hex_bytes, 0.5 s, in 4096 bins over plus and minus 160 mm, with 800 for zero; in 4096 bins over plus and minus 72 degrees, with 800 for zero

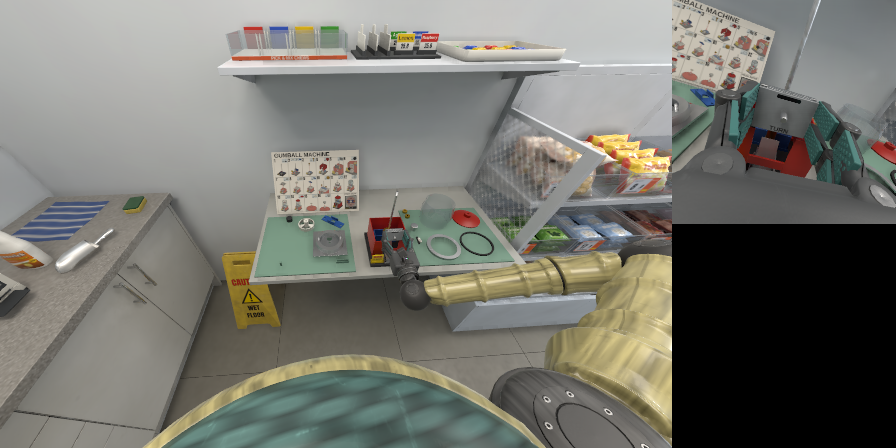R 217 611 558, -6 2 100, 100 -2 6, 65. Base. Head -14 44. Camera 762, 0 69 72, 100 0 0

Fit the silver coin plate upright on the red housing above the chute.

7AD7FC7DA7F27FF7C7844800800800800800
